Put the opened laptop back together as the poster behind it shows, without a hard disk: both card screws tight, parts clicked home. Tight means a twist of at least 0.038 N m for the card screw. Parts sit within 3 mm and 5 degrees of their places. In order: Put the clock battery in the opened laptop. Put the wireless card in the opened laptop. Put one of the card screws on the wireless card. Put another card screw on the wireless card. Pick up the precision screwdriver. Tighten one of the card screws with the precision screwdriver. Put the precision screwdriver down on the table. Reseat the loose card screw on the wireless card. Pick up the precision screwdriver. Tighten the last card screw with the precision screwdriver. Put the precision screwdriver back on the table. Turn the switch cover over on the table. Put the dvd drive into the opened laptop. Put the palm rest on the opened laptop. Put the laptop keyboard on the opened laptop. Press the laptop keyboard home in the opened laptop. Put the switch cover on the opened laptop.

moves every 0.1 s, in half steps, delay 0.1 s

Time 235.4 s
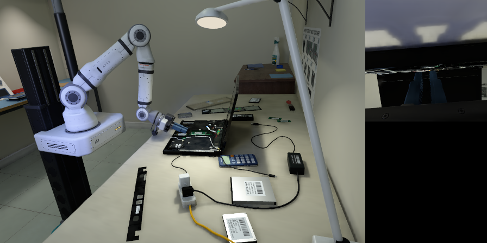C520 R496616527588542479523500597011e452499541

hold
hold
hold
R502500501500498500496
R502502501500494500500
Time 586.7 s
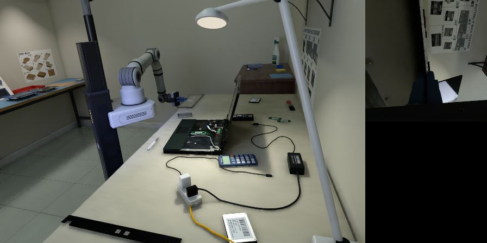C520 R499623700583500444500400500003e444535708

R500496500
R500486500
R500470500
R498456499
R501448498
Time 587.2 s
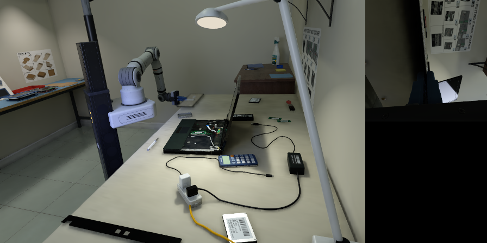C520 R499619700583501444501400500003e444529706

R503444493499504502500
R512440475501514509500
R519438456503524516500
R527440435509534522500
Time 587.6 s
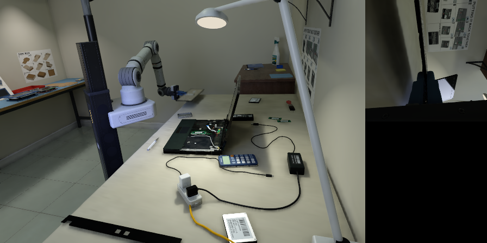C520 R501607697579505438506400499003e447515700

R528442421513540528500
R525446411517542530500
R519452409519544529500
R512458412522544526500
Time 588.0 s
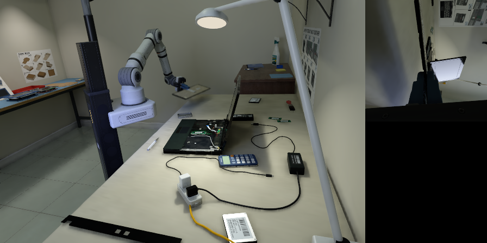C520 R506597682558524422522403486003e454500689

R507462415526542523500
R501466417529542519500
R498468420530542516500
R494472425532542512500
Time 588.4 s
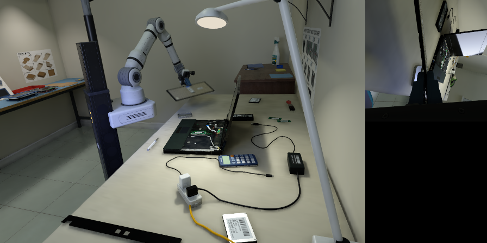C520 R507589663525548416530414459003e461485670

R491476428533542510500
R489478434532544506500
R489480438531544503500
R490482443531544503500
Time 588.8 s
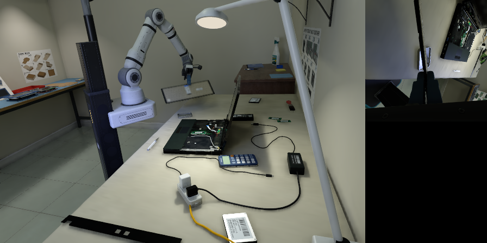C520 R505584648495569428518429431003e462474650

R489484444532546501500
R489486449530546499500
R492486452529546496500
R495488456530548494500
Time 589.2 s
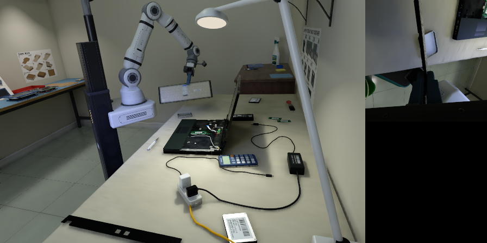C520 R503581636474584452492448415003e459467634

R499488457528548494500
R501488458526546493500
R505488459526546493500
R508490456527546491500
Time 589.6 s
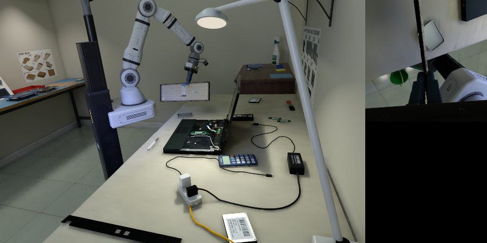C520 R502579627466593482459469415003e454463621

R511490453526548488500
R515490450524546488500
R518490447524546488500
R521492439523546485500
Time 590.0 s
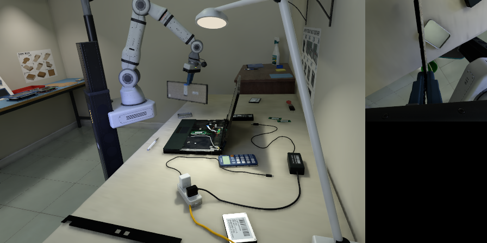C520 R505577617473596513429489430003e450461612

R522492429524548481500
R526492414524550477500
R527494399523552474500
R522498384519550471500
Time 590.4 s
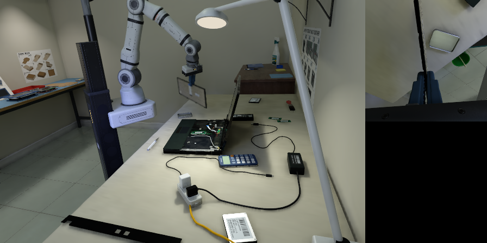C520 R510575602496593536409511460003e446460603

R516500373514546469500
R509504369508542469500
R501508368503538469500
R488512367498534471500
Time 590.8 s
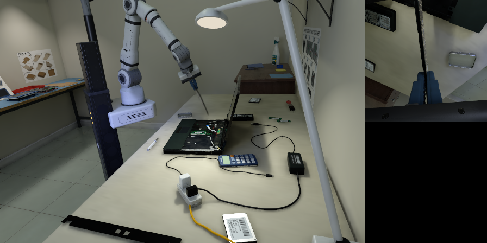C520 R513576572534584541407538500003e442462589

R477514367494530472500
R468518368488526474500
R461522372485524477500
R455524382482520480500
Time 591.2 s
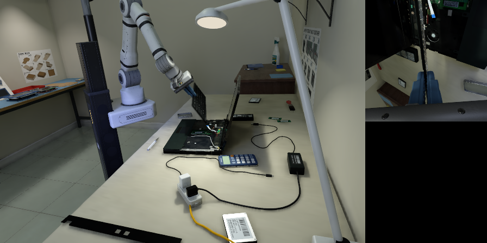C520 R509578547556577529417554515003e440464580

R455522398480516484500
R466518427485512490500
R476512455491506495500
R490506481494502498500
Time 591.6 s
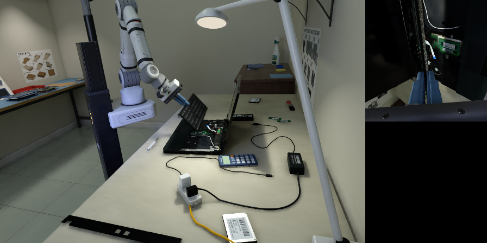C520 R499583524568572511427566518003e436468569

R498502495498500499500
hold
R501498503
R501498503501500498500
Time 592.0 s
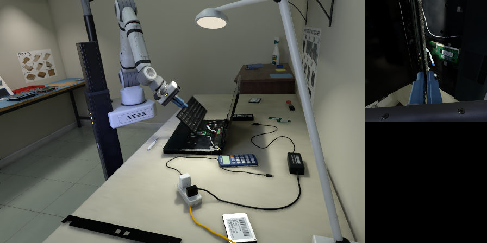C520 R498584523568572509427567517003e436468569

hold
R503504499501500498500
R507512498500500496500
R514526497498500493500
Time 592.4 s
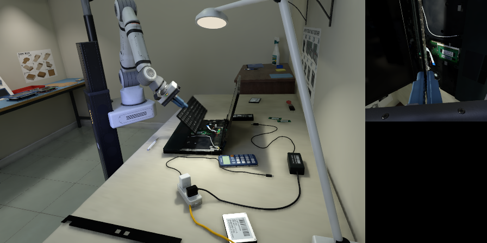C520 R499584523569572510428567517003e436468568

R520542497498500489500
R523550496499502487500
R521550495497502484500
R516544497494500481500
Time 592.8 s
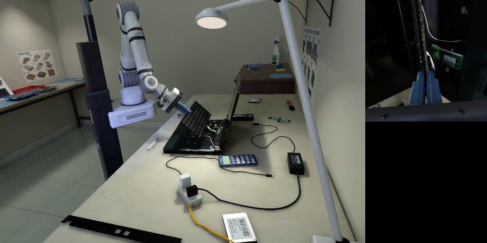C520 R503594522575566508434573517003e441476558

R511538498495500479500
R507534498496500477500
R503530499494500476500
R501526498495500479500
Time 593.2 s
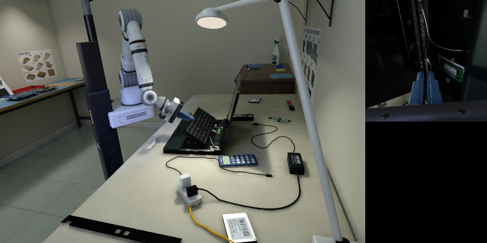C520 R506601521583555506445582514003e443483550

R500520500496500483500
R501514503497500486500
R500512500497502486500
R498512499496502488500
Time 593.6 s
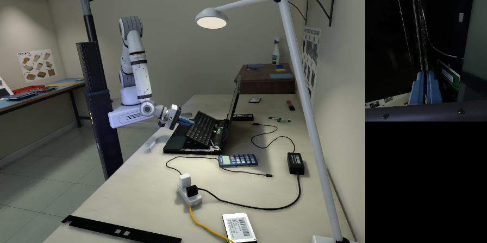C520 R506606521590544505456589511003e444490542

R498512499497502490500
R499510502498500495500
R499506502497500497500
hold
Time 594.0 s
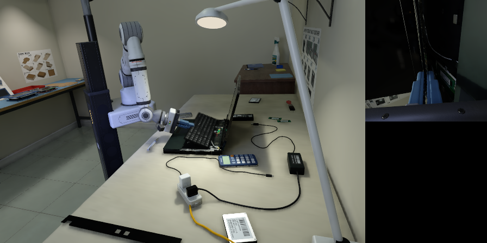C520 R505608521593537503463592510003e444496537

R500502500
hold
hold
hold
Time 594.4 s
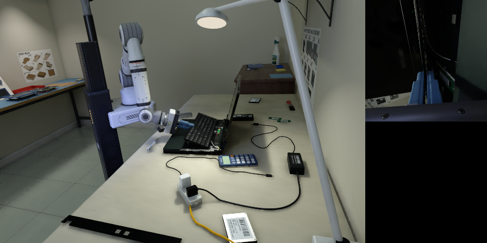C520 R505608521593536503464593510003e444497537

hold
R500500500
R500500500497500501540
R500500500497500501540
R500500500499500502540
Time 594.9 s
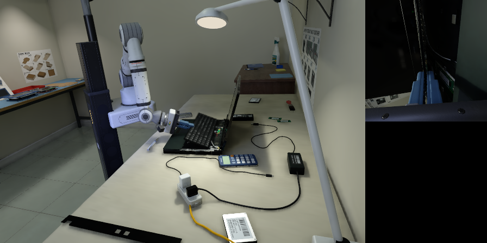C520 R505608521593536503464593510003e444497537

R500500500499500502539
hold
hold
hold
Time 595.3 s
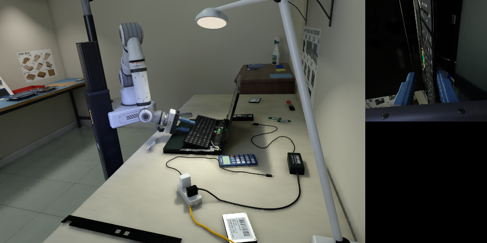C520 R505609521593536503463593509038e444496537

hold
hold
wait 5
R500500500501500503500
R502500501502500507500
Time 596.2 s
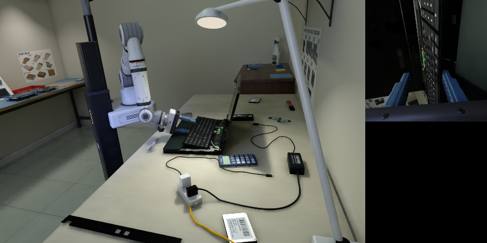C520 R505609521593537503463593509050e444496537

R504502500502500511500
R504506500506500519500
R505506498506500524500
R505504498505500526500
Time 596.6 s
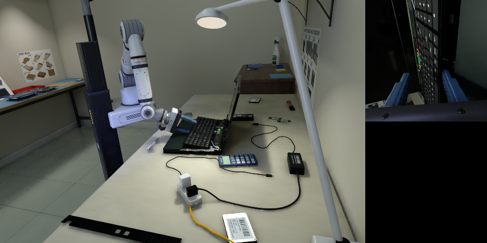C520 R506610521587548505451586512050e445492541

R504506500507500526500
R504506501506500528500
R502506501506500528500
R502506501507500526500
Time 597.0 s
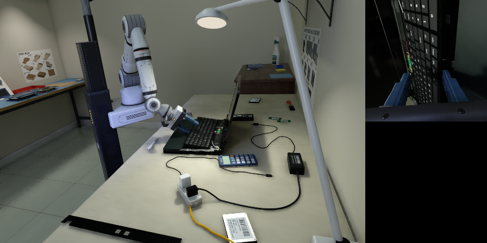C520 R507611521576565508435574516050e447487547

R503506499507500526500
R502506501505500526500
R498504499505500521500
R494502500503500514500
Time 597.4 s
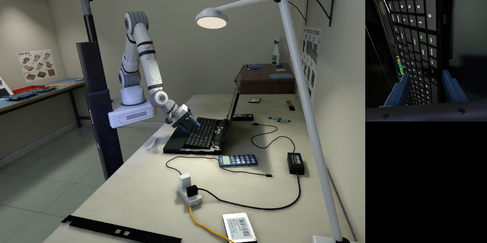C520 R507612521564576510424562519050e449485550

R489500500501500509500
R486500503
R483500504
R478500507
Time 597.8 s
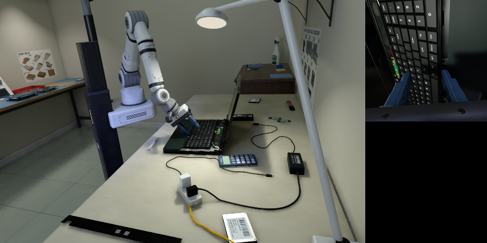C520 R505613521560579511421558520049e449483552

R476498508
R481500506
R489500502
hold
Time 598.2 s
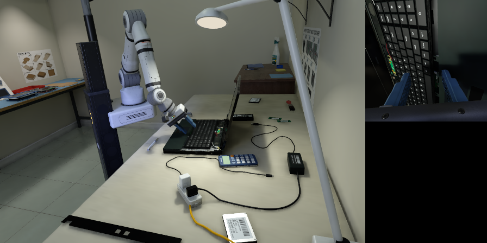C520 R501612523560579511421558520050e447482552

hold
hold
R502492501
R501486503500498500518
R503474503498488499500
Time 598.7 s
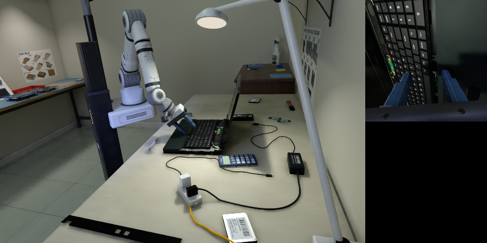C520 R501612522560579511421558520050e447482552

R506466507494478500500
R510462508488464498500
R512464513484452498500
R514472514480442497500
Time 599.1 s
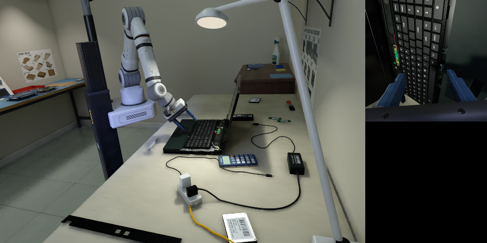C520 R502605524558579517419559504068e446479556

R514478514480438497500
R512484513480436497500
R512488513478436496500
R512490513478436496500
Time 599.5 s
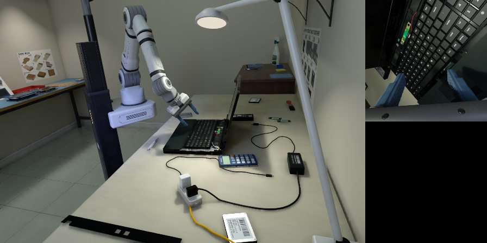C520 R505600527550582529429558460068e448478558

R513492511477436498500
R513494511477434498500
R513498511478434496500
R511500511478434496500
